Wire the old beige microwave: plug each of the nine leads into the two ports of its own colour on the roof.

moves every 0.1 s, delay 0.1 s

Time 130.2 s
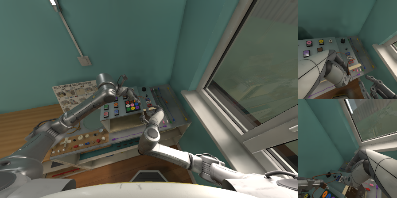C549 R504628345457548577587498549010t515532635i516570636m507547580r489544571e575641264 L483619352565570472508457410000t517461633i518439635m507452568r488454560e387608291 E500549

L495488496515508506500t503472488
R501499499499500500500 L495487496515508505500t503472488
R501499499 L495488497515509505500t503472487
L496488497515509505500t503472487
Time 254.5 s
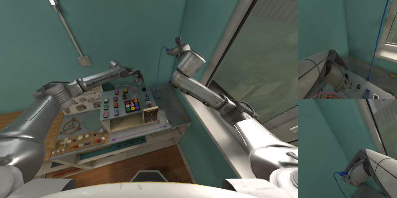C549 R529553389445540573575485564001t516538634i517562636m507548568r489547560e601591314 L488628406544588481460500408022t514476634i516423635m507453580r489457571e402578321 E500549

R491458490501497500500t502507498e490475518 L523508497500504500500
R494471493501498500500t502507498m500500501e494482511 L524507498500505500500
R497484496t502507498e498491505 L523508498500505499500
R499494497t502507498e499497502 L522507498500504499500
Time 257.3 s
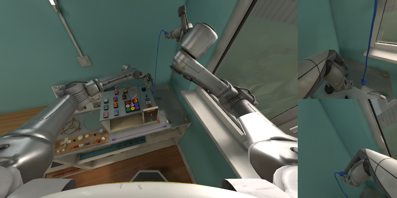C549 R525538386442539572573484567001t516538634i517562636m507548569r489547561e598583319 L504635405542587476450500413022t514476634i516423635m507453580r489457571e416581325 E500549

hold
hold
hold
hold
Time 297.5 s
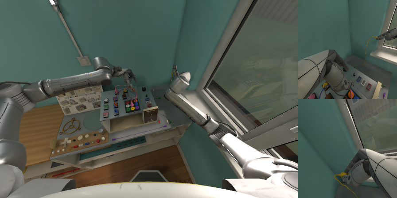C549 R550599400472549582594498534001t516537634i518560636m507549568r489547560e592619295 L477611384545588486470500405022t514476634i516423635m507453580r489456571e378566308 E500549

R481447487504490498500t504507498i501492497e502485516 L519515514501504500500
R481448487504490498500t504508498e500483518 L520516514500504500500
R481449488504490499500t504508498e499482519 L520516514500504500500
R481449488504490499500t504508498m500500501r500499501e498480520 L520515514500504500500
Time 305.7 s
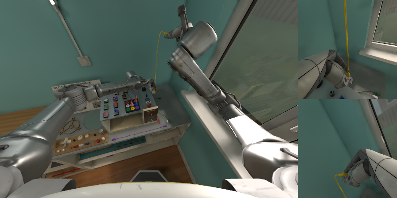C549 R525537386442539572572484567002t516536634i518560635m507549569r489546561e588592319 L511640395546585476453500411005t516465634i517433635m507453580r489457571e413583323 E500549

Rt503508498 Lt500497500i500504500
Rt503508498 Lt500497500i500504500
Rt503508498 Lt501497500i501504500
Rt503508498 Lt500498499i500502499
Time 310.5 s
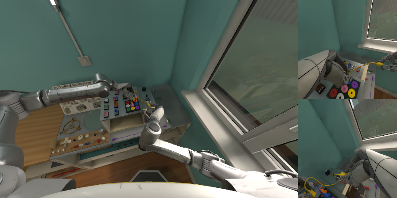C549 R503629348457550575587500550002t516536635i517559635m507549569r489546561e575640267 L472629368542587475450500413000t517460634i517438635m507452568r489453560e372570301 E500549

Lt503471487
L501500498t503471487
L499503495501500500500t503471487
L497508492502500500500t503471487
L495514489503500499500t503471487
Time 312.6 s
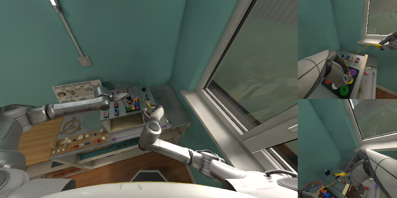C549 R503629349457550575587500550002t516536635i517559635m507549569r489546561e575640268 L470646363544588480450505414000t517460633i517438635m507451568r489453560e370582295 E500549

L500498500t503471487
L501498500t503471487
L501500499t503471487
L501504499t503471487
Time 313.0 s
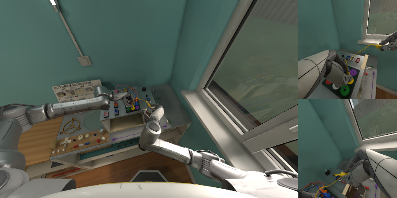C549 R503629349457550575587500550002t516536635i517559635m507549569r489546561e575640267 L470645363543588480450505414000t517460633i517438635m507452568r489453560e371581294 E500549

L501506499t503471487
L501507499t503471487
L500507499t503471487
Lt503471488
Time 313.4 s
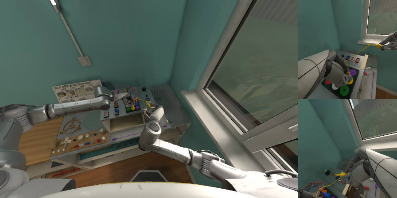C548 R503629349457550575587500550002t516536635i517559635m507549569r489546561e575640268 L470646364544588480450505414000t517460633i517438635m507452568r489453560e371582295 E500549

Lt503472488
Lt503472488
Lt503472488
L500504499t503472488
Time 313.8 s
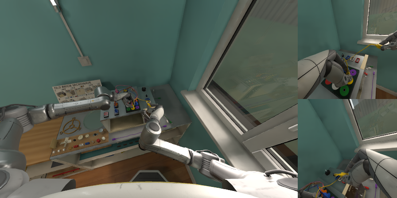C549 R503629349457550575587500550002t516536635i517559635m507549569r489546561e575640268 L470646364544588480450505414000t517460633i517438635m507452568r489453560e371582295 E500549

L500501499t503472488
L500499499t503472488
L500497499t503471488
L500497497t503471487
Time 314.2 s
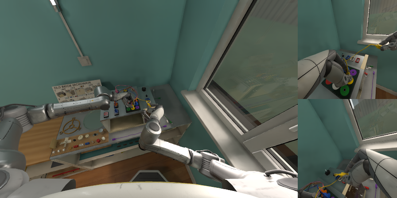C549 R503629349457550575587500550002t516536635i517559635m507549569r489546561e575640267 L470645363543588479450504414000t517460634i517438635m507452568r489453560e371581294 E500549

L500498496t503471487
L500502496t503471487
L500505497t503471487
L501507498t503471487
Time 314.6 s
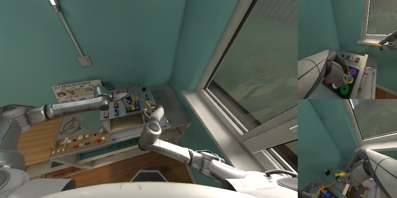C549 R503629349457550575587500550002t516536635i517559635m507549569r489546561e575640267 L469646362544588480450505414000t517460634i517438635m507452568r489453560e370582294 E500549

L500508498t503471487
Lt503471487
Lt503472487
Lt503472487
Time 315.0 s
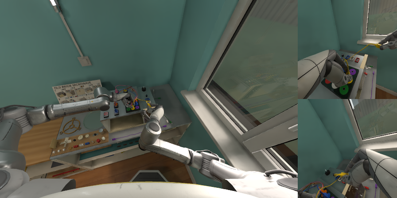C549 R503629349457550575587500550002t516536635i517559635m507549569r489546561e575640268 L469646363544588480450506414000t517459633i517438635m507451568r489453560e370582294 E500549

Lt503472487
L499506498t503472487
L499503499t503472487
L499500499t503472487
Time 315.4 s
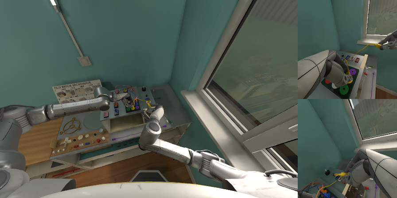C549 R503629349457550575587500550002t516536635i517559635m507549569r489546561e575640268 L469646363544588480450505414000t517459633i517438635m507451568r489453560e370582294 E500549

L500498499t503472487i506530485
L500497500t503472487
L501500500t503472487
L501503500t503472487
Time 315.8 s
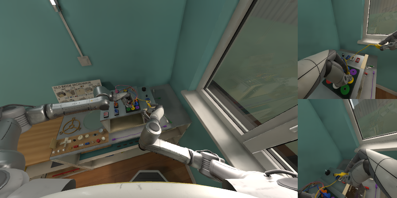C549 R503629349457550575587500550002t516536635i517559635m507549569r489546561e575640267 L469645363543588480450505414000t517459633i517438635m507452568r489453560e370581294 E500549

L501506499t503472487
L500508499t503472487
L500508499t503472487
Lt503472487
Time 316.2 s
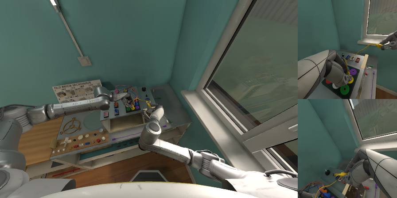C549 R503629349457550575587500550002t516536635i517559635m507549569r489546561e575640268 L469647364544588480450505414000t517459633i517438635m507451568r489453560e370582295 E500549

Lt503472487
Lt503472487
L500506498t503472487
L500508498t503472487
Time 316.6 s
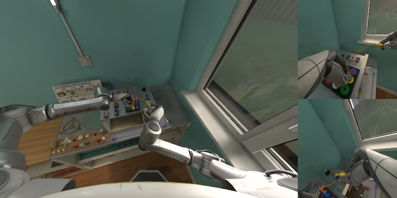C549 R503629349457550575587500550002t516536635i517559635m507549569r489546561e575640268 L469647363544588480450505414000t517459633i517438635m507451568r489453560e371582295 E500549

L499510498t503472487
L499512497t503472487
L499514497t503472487
Lt503472488
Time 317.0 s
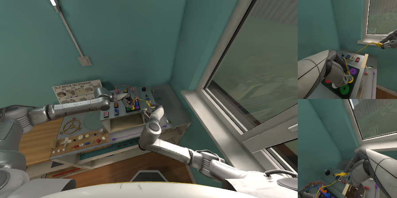C548 R503629349457550575587500550002t516536635i517559635m507549569r489546561e574640268 L469648363544588480450506414000t517459633i517438635m507451568r489453560e371583295 E500549

L499509498t503472487m500500499
L499505500t503472487
L499501500t503472487e501496504
L499499500t503471487
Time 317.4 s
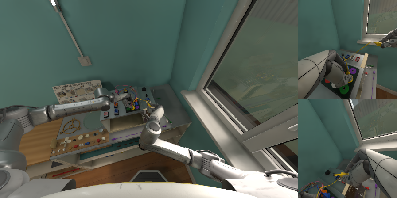C549 R503629349457550575587500550002t516536635i517559635m507549569r489546561e575640268 L469648363543588480450505414000t517460633i517438635m507451568r489453560e371582295 E500549

L499497500t503471487
Lt503471487
Lt503471487
Lt503471487
Lt503471487
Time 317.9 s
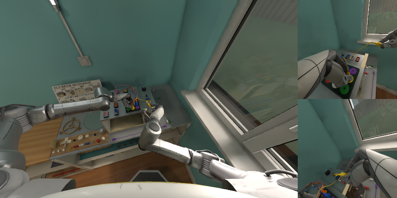C549 R503629349457550575587500550002t516536635i517559635m507549569r489546561e575640267 L469647363543588480450505414000t517460634i517438635m507451568r489453560e370582294 E500549

L500499499t503471487
L499503499t503471487
L499508498t503471487
L499511497t503471487
L498514497t503471487
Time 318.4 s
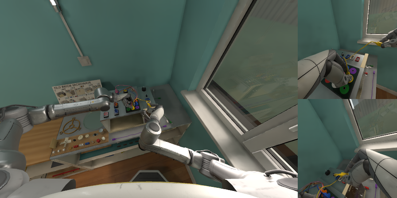C549 R503629349457550575587500550002t516536635i517559635m507549569r489546561e574640268 L469648363544588480450506414000t517460633i517438635m507451568r489453560e370583295 E500549

L498514498t503471487
L498512498t503471487
L499506500t503471488
L499500501t503471488
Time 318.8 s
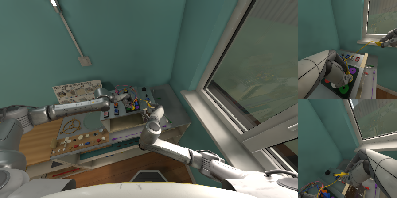C548 R503629349457550575587500550002t516536635i517559635m507549569r489546561e574640269 L469648364544588480450506414000t517460633i518438635m507451568r489453560e371583295 E500549

L499497501t503471487
L499495500t503470487
Lt503470487
Lt504470487
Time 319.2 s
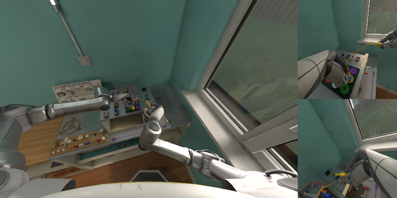C549 R503629349457550575587500550002t516536635i517559635m507549569r489546561e575640267 L469647363543588479450504414000t517461634i518439635m507451568r489453560e370582294 E500549

Lt504470487
Lt504470487
Lt503471487i505528486
L500497500t501484493i503516493m500501503r500502503
L500498500t499503499i500496499m500503506r500503507
Lt497514500i498485500m500500508r500501508
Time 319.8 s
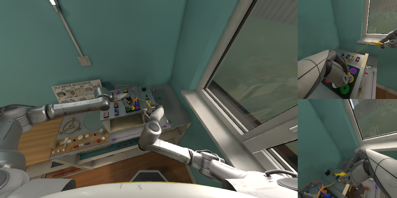C549 R503629348457550575587500550002t516536635i517559635m507549569r489546561e575640267 L469647363543588480450505414000t517462634i518438635m507453571r489455563e371582294 E500549

L500499499t497516500i498483500m500500506r500502507
L501500499i498486501m500500505r500501505
L501498499t499505500i499496500m500500505
L501492499m500499506
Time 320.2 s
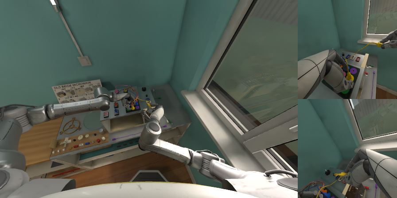C549 R503629349457550575587500550002t516536635i517559635m507549569r489546561e575640267 L469647363543588480450505414023t514477634i516421635m507453578r489457571e371582294 E500549

R501499499501500500500 L502484499m500499506
R499499498502500500500 L502473499t500499500m500500502
R497499498504501500500 L502468498499499500500m500500499
R495498498508503500500 L502469497497498500500m500500498
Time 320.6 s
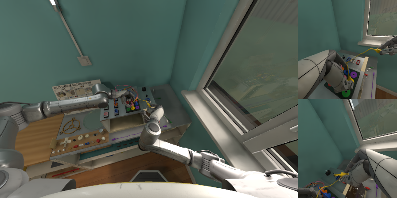C549 R503628348457548577587498549002t516536635i517559635m507549569r489546561e574640267 L469637363543588480451504413022t514476634i516422635m507453582r489457571e369576294 E500549

R492498498511504500500e494499504 L503474496494495499500
R490498498512504499500 L503481495490492499500m500500499
R490497499513504499500 L504487494486490499500
R490498499513504500500 L505489494485489498500
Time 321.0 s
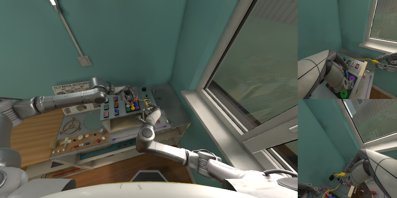C549 R499627349463535586590489543002t516536635i517559635m507549569r489546561e571640268 L470629361547584473460492409022t514476634i516423635m507453580r489457571e368572296 E500549

R491499498512503500500 L505489493485488498500
R494498498509502499500 L505489493485488499500e502491506
R497498499505501500500 L505489493485488499500
R499499499 L505489493485489499500
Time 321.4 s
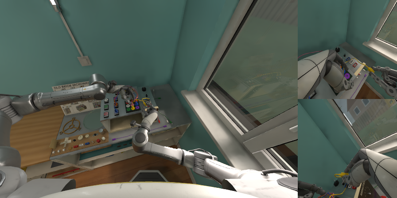C549 R496626349466523591591483538002t516536635i517559635m507549569r489546561e568640269 L472624358555575464477472407022t514476634i516423635m507453580r489457571e368569297 E500549

R500500499501500500500 L505490493485489498500
L505490493485488498500
L504490493484488499500
L504489493485488499500
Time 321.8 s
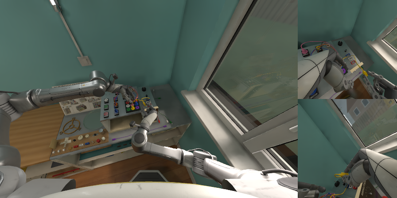C549 R495627349467522592591483537002t516536635i517559635m507549569r489546561e568640269 L474620355564564458492452413022t514476634i516423635m507453580r489457571e369567298 E500549

L506491493485489499500
L508497495485489498500
L511503498485489498500
L515509501486489499500
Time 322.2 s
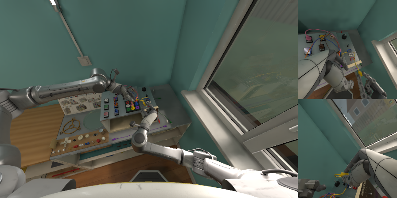C549 R495627349466522592591483537002t516536635i517559635m507549569r489546561e568640269 L477618354573553457504434425022t514476634i516423635m507453580r489457571e371567301 E500549

L516512502488490499500
R502499499 L513510502491493499500
L508506500494495500500
L504502499
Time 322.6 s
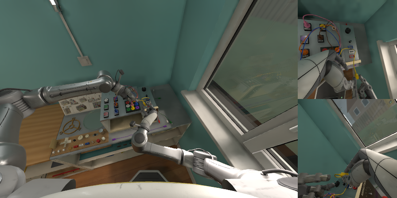C549 R495627349466522592591483538002t516536635i517559635m507549569r489546561e568640269 L482622355579546458511423437022t514476634i516423635m507453580r489457571e375571304 E500549

hold
hold
Rt500508498
Rt500508498
Rt500509498
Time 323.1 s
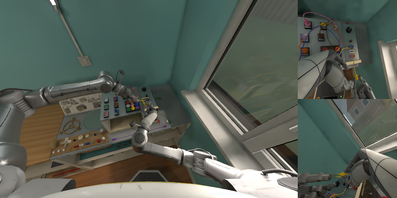C549 R496627349466522592591483538002t516536635i517559635m507549569r489546561e568640269 L482623355579546459512423437022t514476634i516423635m507453580r489457571e375571304 E500549

Rt500509497 L501499500
Rt500509497
Rt500509497
Rt500508498
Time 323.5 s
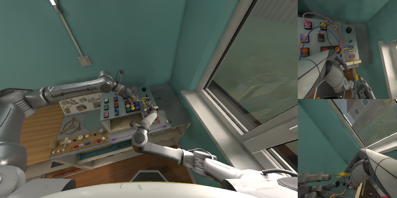C549 R496627349466522592591483538002t516536634i517559635m507549569r489546561e568640269 L482623355579546459512423437022t514476634i516423635m507453580r489457571e375571304 E500549

Rt500508498
Rt500508498
Rt500509498 L502499498e503512499
Rt500509498 Le505531493
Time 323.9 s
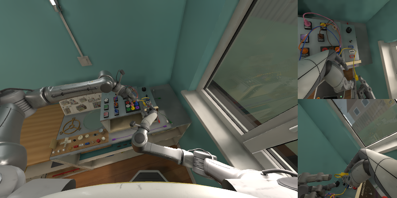C549 R496627349466522592591483538002t516535634i517559635m507549569r489546561e568640269 L482622355579546459512423437022t514476634i516423635m507453580r489457571e375572304 E500549

Rt500509498 Le510545489
Rt500509497 Le514549488
Rt500509497 Le519549488
Rt500508497 L502500499e524549488
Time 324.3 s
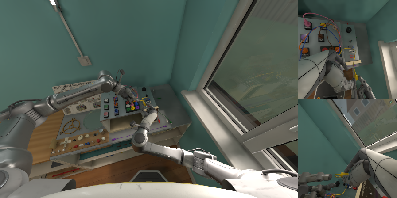C549 R496626349466522592591483538002t516536634i517559635m507549569r489546561e568640269 L482622355579546459512423437022t514476634i516423635m507453580r489457571e380592299 E500549

Rt500508498 Le529547489
Rt500508498 Le533546489
Rt500509498 Le538544490
Rt500509498 Le531531493
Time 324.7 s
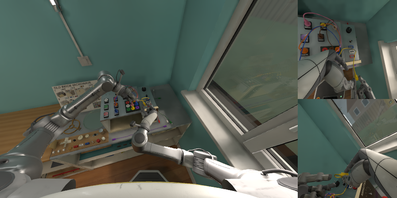C549 R495626349466522592591483538002t516535634i517559635m507549569r489546561e568640269 L482622355579546459512423437022t514476634i516423635m507453580r489457571e393611293 E500549

Rt500509498
Rt500509498
Rt500509498 L501499499
Rt500509497
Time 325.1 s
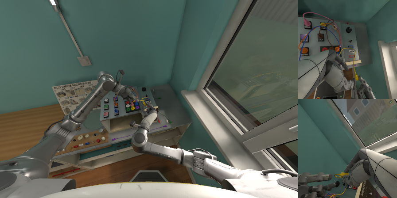C549 R495626349466522592591483538002t516536635i517559635m507549569r489546561e568640269 L482623355579546459512423437022t514476634i516423635m507453580r489457571e397614292 E500549

Rt500509497
Rt500509497 L503500498500499499500t500496500i500504500
Rt500508498 L506501497500498498500
Rt500508498 L511503495501497497500
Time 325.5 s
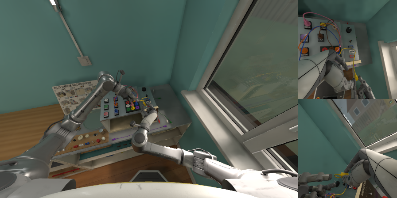C549 R495626349466522592591483538002t516536634i517559635m507549569r489546561e568640269 L483623355580545459511423437019t515474634i516424635m507453580r489457571e397615292 E500549

Rt500508498 L516505494501496496500
Rt500509498 L517505495501496496500t501490498i502511498m500500498r500500498
Rt500509498 L516504496501496497500t500499500i500501500m499500500r500500501
Rt500509498 L512503497t500495499i501505499m500501500r500500499
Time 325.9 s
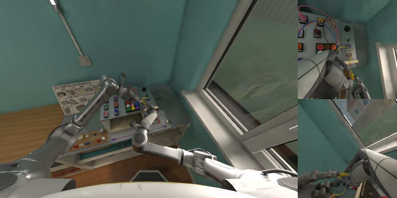C549 R495626349466522592591483538002t516536635i517559635m507549569r489546561e568640269 L489625354584541464511423437010t516468633i517431634m507453579r489457570e400620289 E500549

Rt500509497 L507501498t501486496i502513496m500500498r500499498
Rt500509497 L503499499t499503501i499498501m500500501r500500501
Rt500509497 L502499499r500500501
Rt500508498 Lt498510503i498490503m500500502
